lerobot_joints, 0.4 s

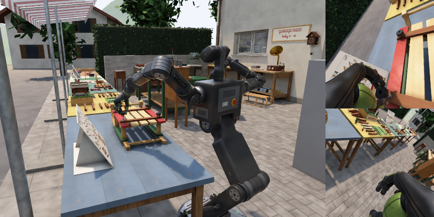R joints 140 88 -104 118 93 -87 25, 383 -382 311, 1 0 -100, 99 10 1, 42, tips 15 18 124, 24 75 125, 6 75 125, -10 40 66, -22 39 60. L joints 24 129 -38 120 92 -38 46, 351 503 213, -1 -1 -100, -90 -43 1, 24, tips 15 -27 124, 25 -64 125, 6 -67 125, -11 -43 56, -22 -42 51. Torso joints 411. Base. Camera -894 1112 592, 78 -58 -25, -60 -80 0
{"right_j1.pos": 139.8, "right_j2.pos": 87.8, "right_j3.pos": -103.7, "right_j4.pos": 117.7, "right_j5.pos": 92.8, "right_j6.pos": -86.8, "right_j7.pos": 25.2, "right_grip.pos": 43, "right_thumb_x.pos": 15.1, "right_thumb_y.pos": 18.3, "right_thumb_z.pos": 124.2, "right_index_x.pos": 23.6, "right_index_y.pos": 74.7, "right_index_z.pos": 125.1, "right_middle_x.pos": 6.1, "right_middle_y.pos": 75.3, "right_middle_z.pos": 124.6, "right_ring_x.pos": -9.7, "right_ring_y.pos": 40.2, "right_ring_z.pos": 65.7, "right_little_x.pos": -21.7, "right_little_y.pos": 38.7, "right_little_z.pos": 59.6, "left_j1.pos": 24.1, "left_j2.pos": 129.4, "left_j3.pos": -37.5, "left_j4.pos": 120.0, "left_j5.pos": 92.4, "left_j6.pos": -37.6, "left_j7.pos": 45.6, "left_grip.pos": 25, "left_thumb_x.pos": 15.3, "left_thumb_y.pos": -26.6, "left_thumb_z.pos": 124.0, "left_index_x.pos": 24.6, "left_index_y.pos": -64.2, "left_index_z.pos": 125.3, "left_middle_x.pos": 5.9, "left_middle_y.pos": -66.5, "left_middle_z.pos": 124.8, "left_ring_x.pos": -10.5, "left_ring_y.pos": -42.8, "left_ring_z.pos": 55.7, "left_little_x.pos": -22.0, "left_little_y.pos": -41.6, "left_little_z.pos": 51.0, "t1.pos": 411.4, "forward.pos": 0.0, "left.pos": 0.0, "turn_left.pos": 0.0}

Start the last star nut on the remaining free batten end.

{"right_j1.pos": 139.8, "right_j2.pos": 87.8, "right_j3.pos": -103.7, "right_j4.pos": 117.7, "right_j5.pos": 92.8, "right_j6.pos": -86.8, "right_j7.pos": 25.2, "right_grip.pos": 44, "right_thumb_x.pos": 15.1, "right_thumb_y.pos": 18.4, "right_thumb_z.pos": 124.2, "right_index_x.pos": 23.6, "right_index_y.pos": 74.6, "right_index_z.pos": 125.2, "right_middle_x.pos": 6.1, "right_middle_y.pos": 76.1, "right_middle_z.pos": 125.1, "right_ring_x.pos": -9.8, "right_ring_y.pos": 40.3, "right_ring_z.pos": 65.3, "right_little_x.pos": -21.5, "right_little_y.pos": 38.7, "right_little_z.pos": 59.6, "left_j1.pos": 24.0, "left_j2.pos": 129.2, "left_j3.pos": -38.4, "left_j4.pos": 120.2, "left_j5.pos": 91.2, "left_j6.pos": -36.9, "left_j7.pos": 46.3, "left_grip.pos": 10, "left_thumb_x.pos": 18.9, "left_thumb_y.pos": -56.3, "left_thumb_z.pos": 112.9, "left_index_x.pos": 21.7, "left_index_y.pos": -48.6, "left_index_z.pos": 120.1, "left_middle_x.pos": 5.8, "left_middle_y.pos": -52.8, "left_middle_z.pos": 119.7, "left_ring_x.pos": -10.8, "left_ring_y.pos": -43.1, "left_ring_z.pos": 55.4, "left_little_x.pos": -21.6, "left_little_y.pos": -41.5, "left_little_z.pos": 51.0, "t1.pos": 411.4, "forward.pos": 0.0, "left.pos": 0.2, "turn_left.pos": 0.0}
